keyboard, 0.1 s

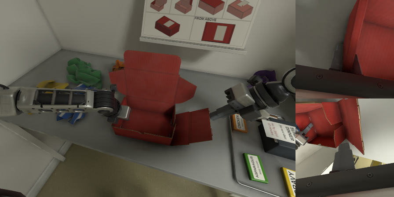R 216 356 237, -56 82 11, 81 57 -17, 0. L -117 499 328, 8 93 35, 98 0 -21, 9. Base. Head 9 49. Camera 1359, 0 75 66, 100 0 0

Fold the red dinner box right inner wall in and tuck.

R> d14 f10 s2 i1 j4 L> x4
